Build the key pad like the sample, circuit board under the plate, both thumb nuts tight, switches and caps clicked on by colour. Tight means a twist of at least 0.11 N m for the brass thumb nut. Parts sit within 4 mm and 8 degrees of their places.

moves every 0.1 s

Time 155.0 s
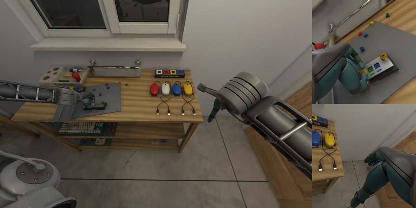C553 R565599313501600500565500576096t515488623i521606624m504606625r487607622e593563216 L401651360501600499503499400004t518467606i519441608m507455563r490456555e374536282

Li500496500
Lt500502500i499496500m500501504r500502503
L500500500t500500499m500501507r500501505
Lm500501507r500501505
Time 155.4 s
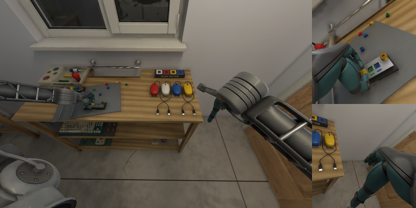C553 R565599313501600500565500576096t515488623i521606624m504606625r487607622e593563216 L401651360501600499503499400009t518470606i518436608m507457568r490458559e374536282

Lm500500506r500501506
Lm500500504r500501505
Lr500501504
Lm500500502r500501502
hold
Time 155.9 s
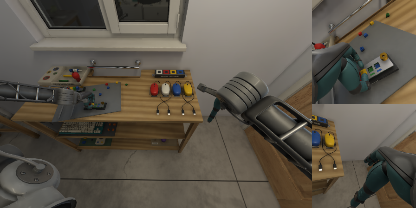C553 R565599313501600500565500576096t515488623i521606624m504606625r487607622e593563216 L401651360501600499503499400009t518470606i518436608m507457574r490460566e374536282

L500498500500501500500
L500497500501502501500
hold
hold
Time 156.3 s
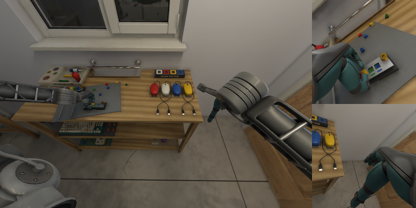C553 R565599313501600500565500576096t515488623i521606624m504606625r487607622e593563216 L401651360500600500502500400009t518470606i518436608m507457574r490460566e374535282

hold
Lt500495500i501505500
hold
L500501501i501505500
Lt500498500i501505500
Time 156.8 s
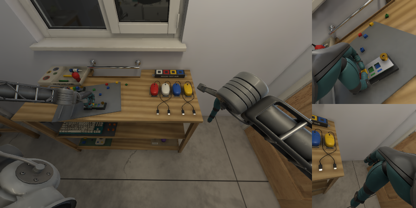C553 R565599313501600500565500576096t515488623i521606624m504606625r487607622e593563216 L401651360500600500502500400003t518467607i519441608m507457574r490460566e374536282

Lt500503500i500505500
Lt500500499i500502499
Lt501494496i501505496m500500498r500500498
Lt501489495i502508494m500500497r500500497
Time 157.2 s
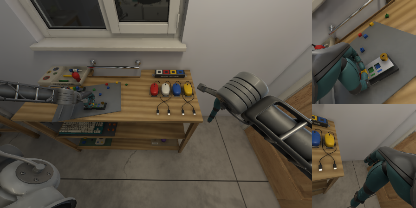C553 R565599313501600500565500576096t515488623i521606624m504606625r487607622e593563216 L401651360500600500502500400003t518467606i519443608m507457574r490460565e374536282

Lt501490495i502509494m500500497r500500497
Lt501489495i502512494m500500497r500500497
Lm500500497r500500497
Lm500500497r500500497
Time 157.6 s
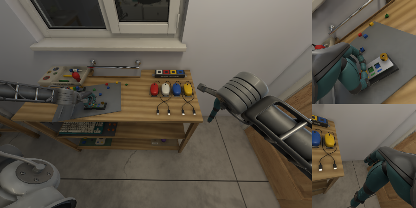C553 R565600313501600500565500576096t515488623i521606624m504606625r487607622e593563216 L401651360500600500502500400000t518464605i522451604m507457569r490460561e374535282

Lt501489495i499506497m500500497r500499497
L500501502t501489495i499504498m500500497r500499497
L500503501i499504498m500500497
L500506500t502487494i499506497m500500497r500499498
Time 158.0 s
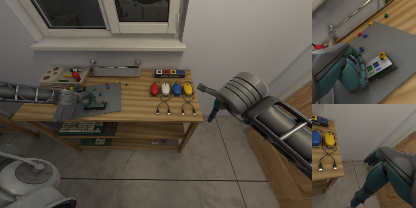C553 R565599313501600500565500576096t515488623i521606624m504606625r487607622e593563216 L402651359500600500501500400000t517463605i521452605m507457565r490459557e373536281

L499508500m500499498
L498509499499500500500i501507496m500499498r500499499
L498509499t502486494i501508496r500499499
L498509499499500500500m500499499
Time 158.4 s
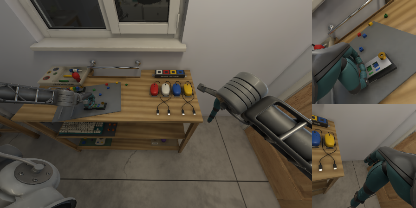C553 R565600314501600500565499576096t515488623i521606624m504606625r487607622e593563216 L402652359500600501501501400000t517463605i520452604m507456563r490457556e373537281

Li501508496
L499509499t502486494
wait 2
L499504500t502488495i501506497m500500501r500500501
L500499500t501497500i499496501m500501505r500501505
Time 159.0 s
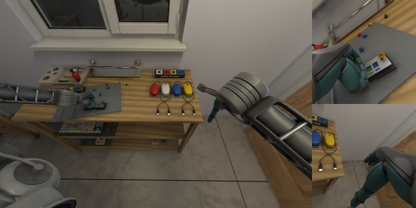C553 R565600313501600500565500576096t515488623i521606624m504606625r487607622e593563216 L402651359500600501501501400000t517463605i520452605m507455563r490457556e373537281

L501491501t501506501i498485502m500499507r500502508
L502482504500501500500t500511502i497482503m500501506r500500507
L512481517500505500500i498484502r500501505
L525487530500508500500i499493501m499501505r500501503
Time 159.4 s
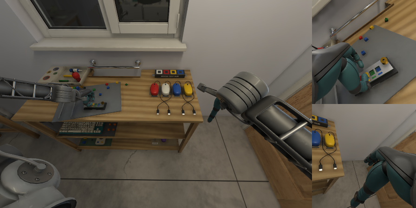C552 R560597316501600500565500576096t515488623i521606624m504606625r487607622e589561218 L398645363500600500500500400010t517470606i518436608m507456570r490458564e372530285

L534493540500510500500t500502500i500499500
L535496544500510500500m500500503e535498540
L535499544500510500500e543498542
L535500544500510500500e550498541
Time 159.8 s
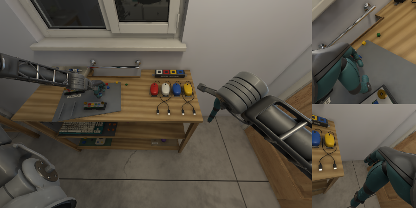C552 R560597316501600500565499576096t515488623i521606624m504606625r487607622e589561218 L413642381500600500485500401014t517473607i517433608m506456574r490460566e386528301

L534500543500510500500
L532500542501510500500
L533500542501510500500e567507532
L534500542501510500500e557516527
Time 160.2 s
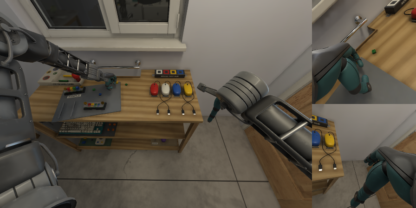C552 R560597316501600500565499576096t515488623i521606624m504606625r487607622e588561218 L427642398500600500471500404014t517474607i517433608m506456574r490460566e412528315

L535502542500510500500e544524523
L533505540500509500500e528530520
L522511528500507500500e509529515
L510516514501505500500e495524511
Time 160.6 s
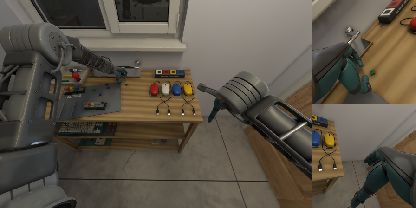C552 R561597316501600500565499576096t515488623i521606624m504606625r487607622e588561218 L441644413500600499459499409014t517474607i517433608m506456574r490460566e427539324

L501514504501503500500e490515506
L499507501e493507503
Le496502501
hold
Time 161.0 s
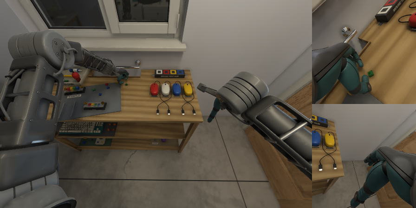C553 R565599314501600500565499576096t515488623i521606624m504606625r487607622e593563216 L445650411500600500457500410014t517474607i517433608m506456574r490460566e429544322

hold
L503505501
L505509501
L505514501e496512504
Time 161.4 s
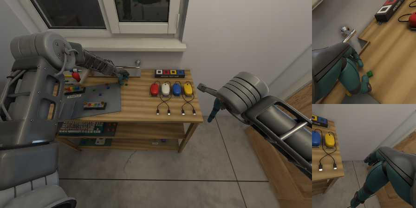C553 R565599313501600500565500576096t515488623i521606624m504606625r487607622e593563216 L446652411500600500457500410014t517474607i517433608m506456574r490460566e429546322

L503516501
L501515501
L501511500
hold
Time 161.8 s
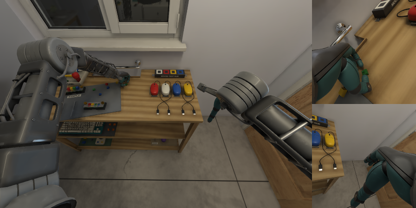C552 R560597316501600500565500576096t515488623i521606624m504606625r487607622e589561218 L443655415500600500456500410014t517474607i517433608m506456574r490460566e423548327

L500502500
hold
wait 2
Lt500495500i500505500
hold
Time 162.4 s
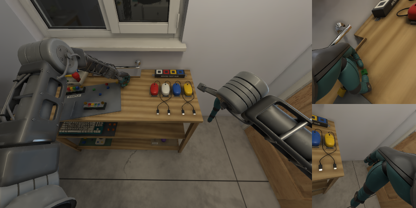C552 R560597316501600500565500576096t515488623i521606624m504606625r487607622e589561218 L443655415500600500456500410012t517472607i517434608m506456574r490460566e423548327

Li500505500
Li500505500
Lt500499500i500505500
Lt500498500i500505500
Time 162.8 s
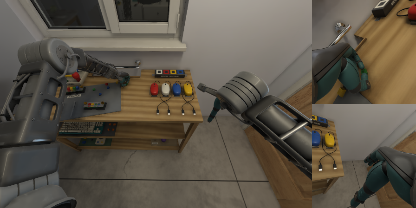C552 R560597316501600500565500576096t515488623i521606624m504606625r487607622e589561218 L443655415500600500456500410006t517468607i518440608m506456574r490460566e423548327

Lt500497500i500505500
Li500503500
Lt501499498i501502498m500500499
Lt501496497i501504497m500500497r500500497
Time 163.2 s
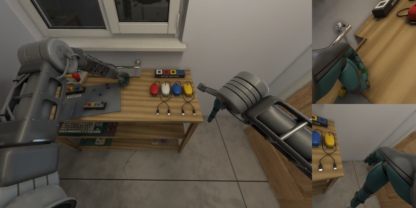C552 R560597316501600500565499576096t515488623i521606624m504606625r487607622e589561218 L443655415500600500456500410003t517468607i518443609m506456574r490460566e423548327

hold
Lt500495497i501506497m500500497r500500497
Lm500500497r500500497
Lt500495498m500500497
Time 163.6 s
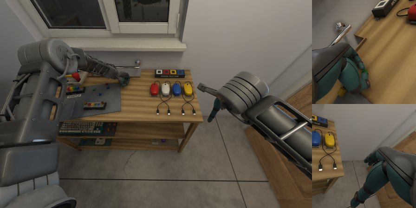C552 R560597316501600500565500576096t515488623i521606624m504606625r487607622e589561218 L443655415500600500456500410003t518467607i519442608m507456570r490459562e423548327

Lm500500497r500500497
L500499500
L500490500m500500497r500499497
L499480498500499500500
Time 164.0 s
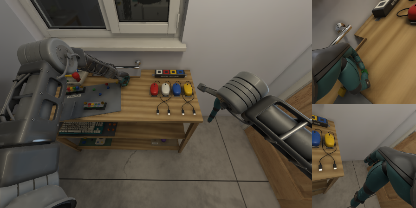C552 R560597316501600500565500576096t515488623i521606624m504606625r487607622e589561218 L443654415500600500456500410003t518467607i519443608m507456567r490459558e423547327

L494469492500496500500t500495497m500500497r500499498
L485467482500492500500
L475476469500490500500m500499498r500499499
L468490459499490500500
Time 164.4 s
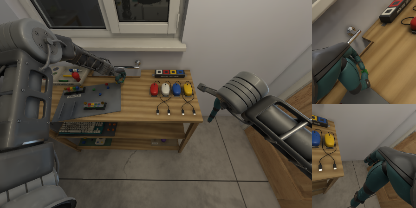C552 R560597316501600500565499576096t515488623i521606624m504606625r487607622e589561218 L437642408500600501465501406003t518467607i519443608m507456563r490458556e419534320

L464500454499490500500
L464501453499490500500
L465501453499490500500
L465501454499490500500
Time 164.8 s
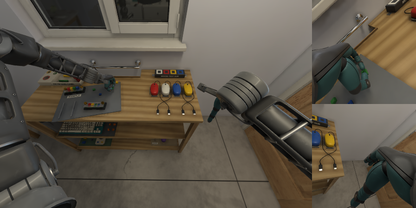C552 R560597316501600500565500576096t515488623i521606624m504606625r487607622e589561218 L423642390500600500478500402004t518467607i519443608m507455563r490457556e400527309

L465501454500489500500
L465500455500489500500e463493465
L466500456499490500500e470493465
L468501460499491500500e476494468
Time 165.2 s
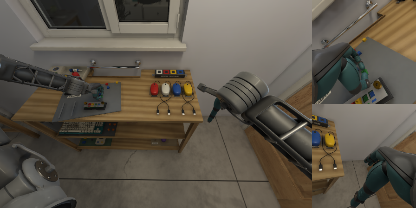C552 R560597316501600500565500576096t515488623i521606624m504606625r487607622e589561218 L409643372500600500493500400004t518467607i519443608m507455563r490457556e383525295

L476506470499493500500
L486510481500495500500
L495508493500497500500
L498503498
